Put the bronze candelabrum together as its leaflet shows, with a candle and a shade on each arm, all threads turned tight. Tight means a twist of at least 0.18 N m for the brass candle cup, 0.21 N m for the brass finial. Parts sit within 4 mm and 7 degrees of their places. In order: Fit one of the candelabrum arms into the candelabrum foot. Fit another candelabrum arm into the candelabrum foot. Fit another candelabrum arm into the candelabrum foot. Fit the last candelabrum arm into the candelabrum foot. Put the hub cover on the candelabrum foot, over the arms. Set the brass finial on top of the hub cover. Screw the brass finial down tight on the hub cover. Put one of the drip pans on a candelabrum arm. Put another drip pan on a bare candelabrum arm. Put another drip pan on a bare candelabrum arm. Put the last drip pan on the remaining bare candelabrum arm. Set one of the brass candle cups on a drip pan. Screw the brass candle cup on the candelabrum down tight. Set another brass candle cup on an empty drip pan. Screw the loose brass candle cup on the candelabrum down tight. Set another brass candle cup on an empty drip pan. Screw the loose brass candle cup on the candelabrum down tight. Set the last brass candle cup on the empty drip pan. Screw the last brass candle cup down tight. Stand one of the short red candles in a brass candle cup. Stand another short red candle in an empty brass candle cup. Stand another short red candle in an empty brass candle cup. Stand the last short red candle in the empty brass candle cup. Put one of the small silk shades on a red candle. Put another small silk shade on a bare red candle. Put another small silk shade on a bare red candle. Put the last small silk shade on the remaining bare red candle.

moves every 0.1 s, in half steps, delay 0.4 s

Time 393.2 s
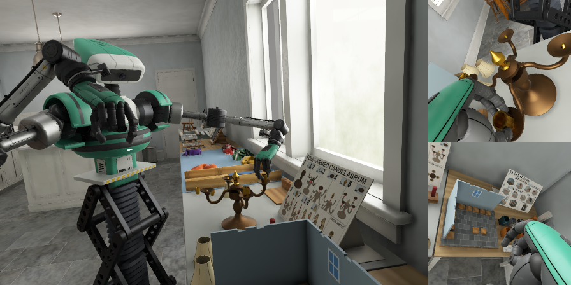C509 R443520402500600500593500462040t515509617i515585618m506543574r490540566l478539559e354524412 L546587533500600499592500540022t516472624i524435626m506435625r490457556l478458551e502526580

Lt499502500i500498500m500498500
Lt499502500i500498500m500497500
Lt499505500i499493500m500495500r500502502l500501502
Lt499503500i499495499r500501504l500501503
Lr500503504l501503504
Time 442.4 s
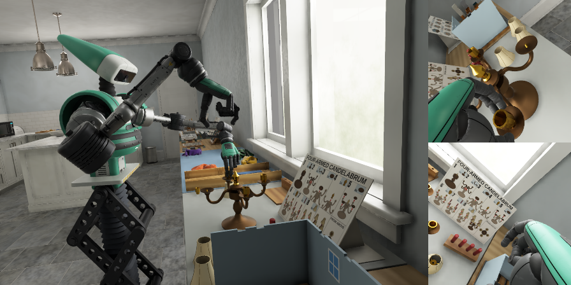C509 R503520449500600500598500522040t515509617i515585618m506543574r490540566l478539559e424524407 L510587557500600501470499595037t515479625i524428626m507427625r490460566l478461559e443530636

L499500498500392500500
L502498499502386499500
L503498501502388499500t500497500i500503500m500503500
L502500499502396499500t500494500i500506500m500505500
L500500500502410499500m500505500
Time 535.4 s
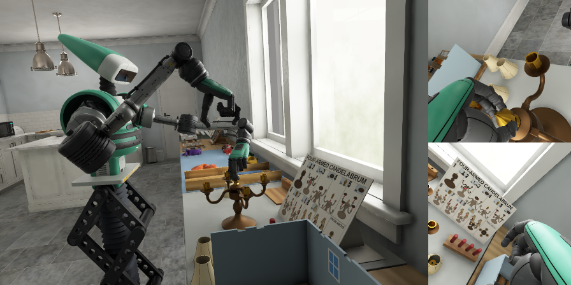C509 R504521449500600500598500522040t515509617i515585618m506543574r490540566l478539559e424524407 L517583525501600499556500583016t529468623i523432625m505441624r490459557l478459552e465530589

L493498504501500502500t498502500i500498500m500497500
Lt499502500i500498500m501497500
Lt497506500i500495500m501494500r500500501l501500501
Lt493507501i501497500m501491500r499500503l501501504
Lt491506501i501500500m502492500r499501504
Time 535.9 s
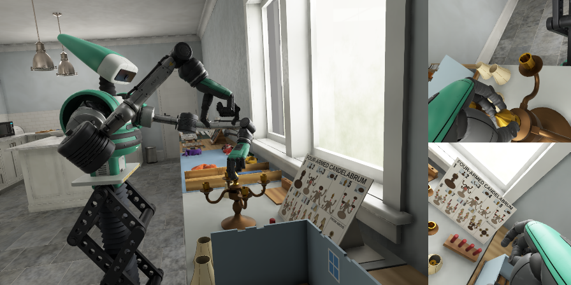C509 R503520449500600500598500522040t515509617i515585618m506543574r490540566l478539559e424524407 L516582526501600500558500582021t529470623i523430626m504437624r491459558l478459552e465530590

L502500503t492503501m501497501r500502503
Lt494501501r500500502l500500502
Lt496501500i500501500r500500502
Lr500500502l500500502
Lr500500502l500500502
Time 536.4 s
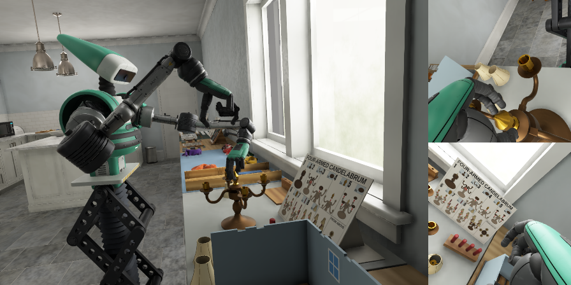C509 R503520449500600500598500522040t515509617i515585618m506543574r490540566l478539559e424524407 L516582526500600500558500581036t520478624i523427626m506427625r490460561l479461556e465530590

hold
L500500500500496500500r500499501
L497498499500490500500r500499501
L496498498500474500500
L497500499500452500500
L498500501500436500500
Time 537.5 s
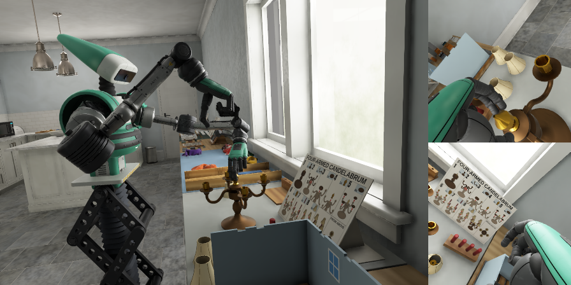C509 R503520449500600500598500522040t515509617i515585618m506543574r490540566l478539559e424524407 L516582526500600501518499598036t515479624i524428626m506428625r490460566l478460559e462533604

L501500502500478500500t503485495i498506497m500504496r500500497l501500498
Lt504481493i498508496m500506495
Li499509497m500506497r500500497l501500497
Lt505477492i498515496m500511497r500500497
L499498498500518500500t505474491i498516495m500512496l500500498
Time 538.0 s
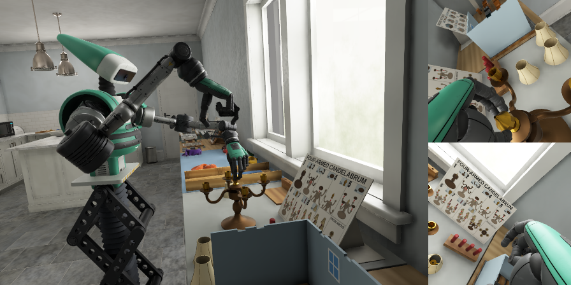C509 R503520449500600500598500522040t515509617i515585618m506543574r490540566l478539559e424524407 L516582526500600500470500595023t514472624i524434626m506435625r490460565l479460559e458532614

L499498498500552500500t506471489i497518494m499513495r500500497l500500498
L497498499500578500500t505474491i498516495m499510496l500500498
L496498498500588500500t502473490i498517495m500510496r500499497l500499498e527492432
L494498499500588500500t498472489i498519494l500499498
L490498499501590502500t494472489i498521493l500499498
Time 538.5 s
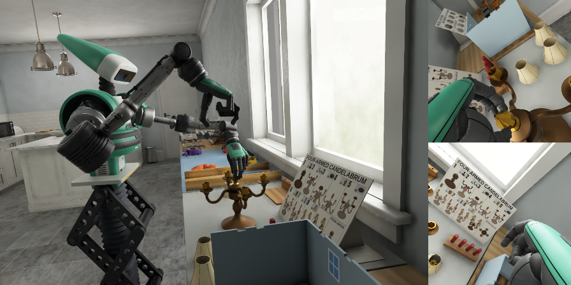C509 R503520449500600500598500522040t515509617i515585618m506543574r490540566l478539559e424524407 L517582526500600500485500599020t517471624i524434625m506438624r491460560l479460555e459533612

L488498500501574502500t490473489m501505497r499499498
L489498502501542502500t486475490l500499499
L492496505502514499500t495488496i499511497m500501499r500499500
L492496505502498499500t498500500i500500501m500498500r501501501l500500501
Lt498501500i500499500m500498500
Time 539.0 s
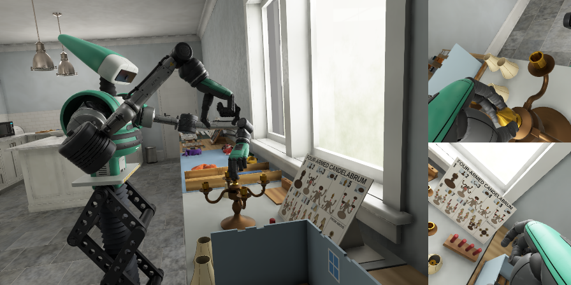C509 R504521449500600500598500522040t515509617i515585618m506543574r490540566l478539559e424524407 L517583525500600499555500584015t530468623i524432626m505444623r490459557l478459552e465530592

L493498504501498502500t497502501i500499500m500497501
Lt498502500i500499499m500497500
L495498503t499503500i500498499m500496500
Lt494508501i500495500m501488501r499500503l501501502
Lt490507501i500498500m501486502r499501504l501502503
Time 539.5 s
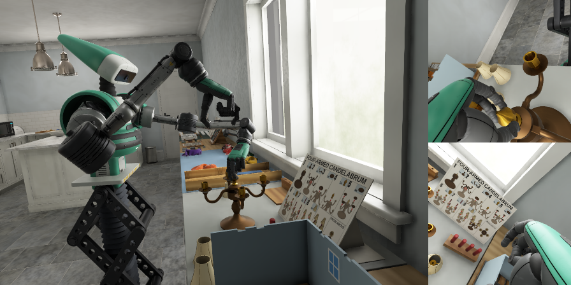C509 R503520449500600500598500522040t515509617i515585618m506543574r490540566l478539559e424524407 L516582526500600500557500582020t530470623i524429626m505442623r491459557l478459552e465530591

Lt490505501m502487502r500502504l500501502
Rt500499501i500501501m500500501 Lt493501500i500502499m501496500r500500505l500500502
Rt501495504i501506505m499501512 Lt496500500m501501500l500500502
Rt501489506i504514507m498515535 Li500501500m500503500r500499503
Rt500484505i505517504m499537546 Lt498500500l500500502
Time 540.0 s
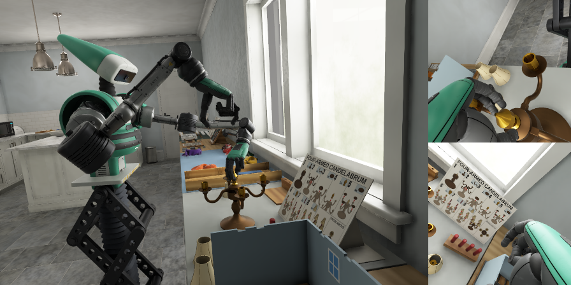C509 R503520449500600500598500522040t515509617i515585618m506543574r490540566l478539559e424524407 L516582526500600500557500582037t520478624i524426626m506426625r490461561l479460555e465530591

Rt500486502i506512501m501557535 Lr500500501
Rt501491500i505505500m502542515 Ll500500502
Rt500496500i503501500m501525501
Rm500511499
Ll501501501
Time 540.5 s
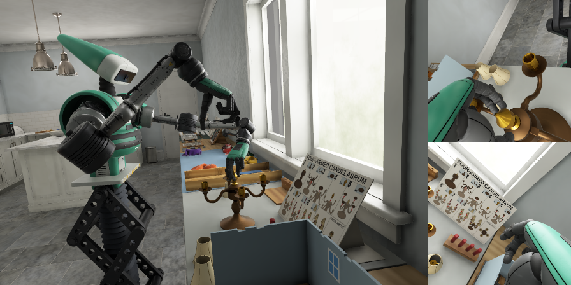C509 R503520449500600500598500522085t515492623i521605624m505579624r490540566l478539559e424524407 L516582526500600500557500582036t515478624i524428626m506428625r490460566l478460558e465530591

hold
hold
Rt499504501i500498500m500497500 Lt500503500i500497500m500497500
Rm500496500
hold
hold
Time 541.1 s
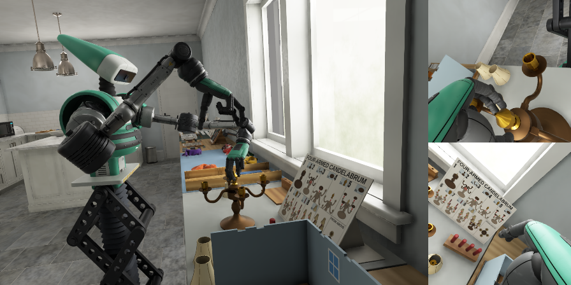C509 R503520449500600500598500522096t516488623i523604625m506606625r490540566l478539559e424524407 L516582526500600500557500582036t515478624i524428626m506428625r490460566l479461560e465530591

R501502502t500502501m500498500 L500496500
R509516506500496500500t500505501 L500482500
R518534512500492500500t500510502i501502500m500496501r500501498l501500499 L500468500
R525552517500488500500t500503500i501502499m500496500r500501500l501500500 L500458500
R530562521500486500500t500501499m500495500 L500454500
R534566523500486500500t500500499i500499499r500500501l500500501 L499454503e504476509
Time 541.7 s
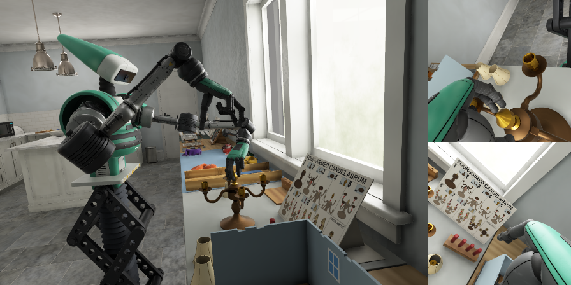C509 R503521449500600500598500522092t515492624i523598627m506601625r490540566l478539559e424525407 L516582526500600500557500582041t515481624i524425626m506425625r490460566l479461560e465530591

R534566523500486500500t500502499i500497499m500495500 L498454508
R534566523500486500500t500503500i500497500 L495460518500498500500
R534566523499486498500t500505500i500496500m500495500 L491464527500496500500
R533566524499484498500i500495500 L488472544500490500500
R533566524499484498500t500505500m500495500 L484472556501484502500
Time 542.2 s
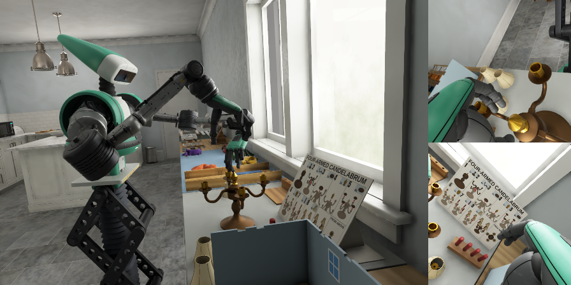C509 R511535454499600500595500533083t515499625i524598626m506595625r490541566l479539559e427531410 L516571526500600500557500582041t515481624i524425626m506425625r490460566l479461560e466524594

R533566524502486499500t500504500i500496500 L478468576499480503500
R534564523502486499500t500504500i500495500m500495500 L474462591498478501500e463492601
R533564521500486500500t500504500 L472458600500476500500e454488602
R533564524499486498500t500504500i500496500m501495500 L470456601500476500500e451488592
R531566522499486498500t500504500i500495500 L470458601499476503500e444488587
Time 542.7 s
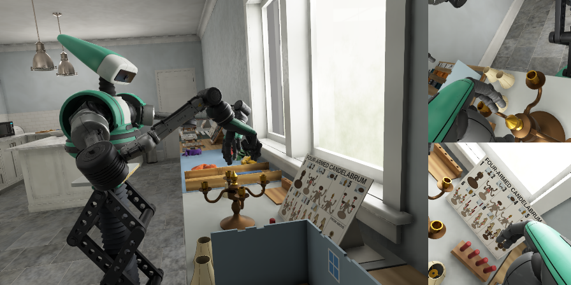C509 R520553460500600500589500545070t515505624i524591625m506588625r490541566l479539560e431539415 L513562536500600501550499587041t515481624i524425626m506425625r490460566l479461560e463524609

R533566521500484500500t500504500i500495500m500495500 L472458600499476503500e440484580
R535566520500484500500t500504500i500495500m500496500 L473458601501476502500e437482572
R534566523499486498500t500504500i500495500m500495500 L473456601501476502500e435480564
R533566524501486497500t500504500i500495500m500496500 L472458600501476502500e433480558
R531564522501486497500t500504500i500495500m500495500 L472458600500476500500
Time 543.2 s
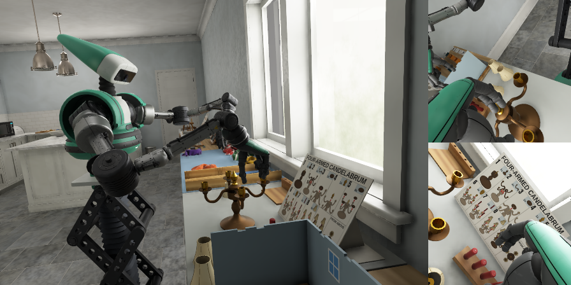C509 R528570466500600500582500557057t515511624i524584625m507582625r490541566l479539560e436546422 L505552562501600500530500595041t515481624i524425626m506425625r490460566l479461560e448520634

R530562521500486500500t500504500i500495500 L472458600500478500500
R529554519500488500500t500504500i500495500m500496500 L473456601501478502500
R522540515499488498500t500504500 L473456601501476502500
R513530508499490498500 L473458601500476500500
R511528505t501509498i500495499m500495498r500500498l500500498 L470458601500476500500
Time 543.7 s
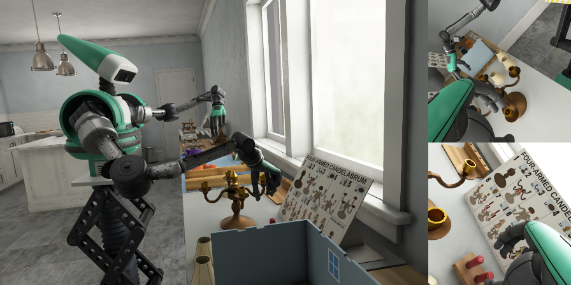C509 R537587472500600500574500567043t515517624i524576626m506574625r490541566l479539560e443551431 L498541588501600500509500600041t515481624i524425626m506425625r490460566l479461560e430516649

R509534506t500501500i500499500m500499500r500499500l501500500 L470458601501476502500
R506536506i500501500m500501500l500500501 L471458598501476502500
R504532502r500500501l500500501 L475460593501478502500
R502518499 L479466581500482500500
L482472564500486500500
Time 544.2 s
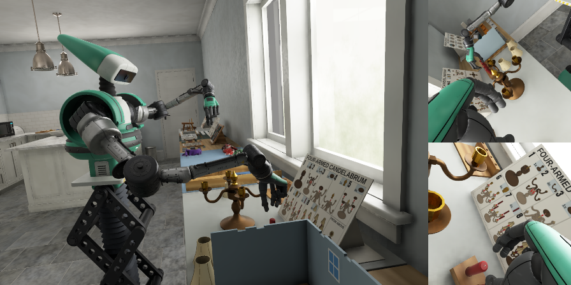C509 R542597475500600500568500573029t515525624i523569625m506569624r490541565l479539559e446552438 L490530615501600500487500599041t515481624i524425626m506425625r490460566l479461560e414511655

R499500498 L487482542501490502500
L494488523501494502500
L499496510
hold
L500500500
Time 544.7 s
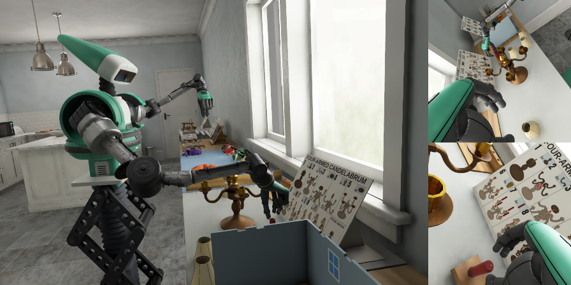C509 R543603476500600500569500573034t515522624i524571625m506571625r490540566l479539560e446553439 L484521636501600499471501596041t515481624i524425626m506425625r490460566l479461560e406509657

hold
hold
hold
L499498498
hold
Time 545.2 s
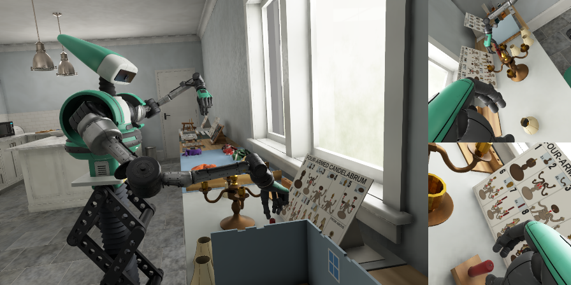C509 R543603476500600500569500573034t515522624i524571625m506571625r490540566l479539560e446553439 L484520638500600500469500595041t515481624i524425626m506425625r490460566l479461560e406509657

L499498498
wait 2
R501514502
R501528502
R499534503
R498530501
R498524501
R500518500
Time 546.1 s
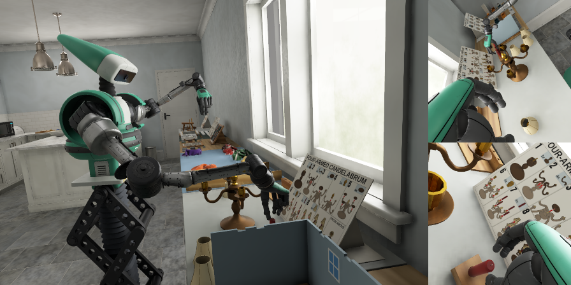C509 R543606476500600500569500573034t515522624i524571625m506571625r490540566l479539560e447554440 L483520637500600500469500595041t515481624i524425626m506425625r490460566l479461560e406509657

R500510500
hold
hold
Rt500504500i500498500m500498500
Rt500509500i500492500m500492500
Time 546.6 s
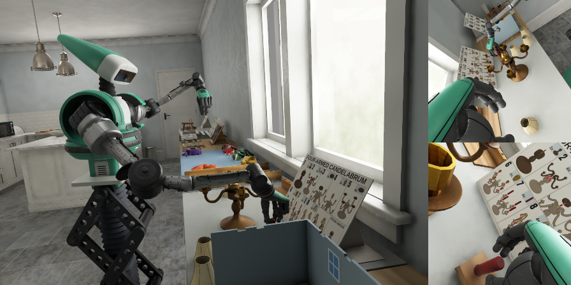C509 R543611476500600500569500573034t515522624i524571625m506571625r490540566l479539560e446555442 L484520637500600500469500595041t515481624i524425626m506425625r490460566l479461560e406509657

Rt500512500i500488500m500489500
Rt500502500i500499500m499500500
Rt501506498i500498499m500498499r500500499l500500499
Rt501512496i499495498m500495498r500500497l501500497
Rt501515496i499492498m500492498
Rr500500497l501500497
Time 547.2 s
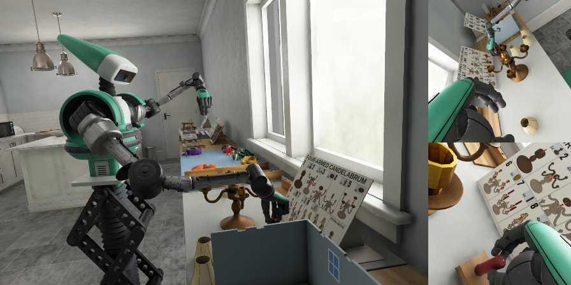C509 R543611476500600500569500573017t515531625i524563626m506563625r490540566l479539560e446555442 L484520637500600500469500595041t515481624i524425626m506425625r490460566l479461560e406509657

Rt501511497r500500497
Ri499493498r500500497l500500498
Rr500500497l500500498
Rr500500497l500501498
hold
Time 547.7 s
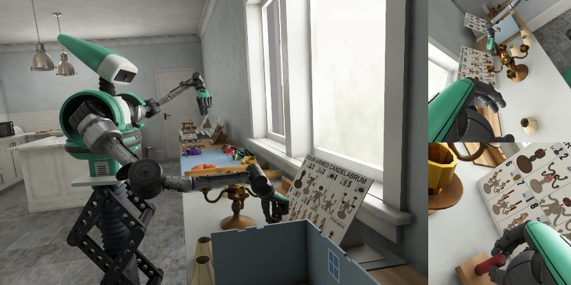C509 R543611476500600500569500573012t515535624i524563625m506562625r491540562l479539556e446555442 L484520637500600500469500595041t515481624i524425626m506425625r490460566l479461560e406509657

R500500500r499501498l500501498
hold
R501500502
Rr500501499l500501499
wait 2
R500488500r500501499
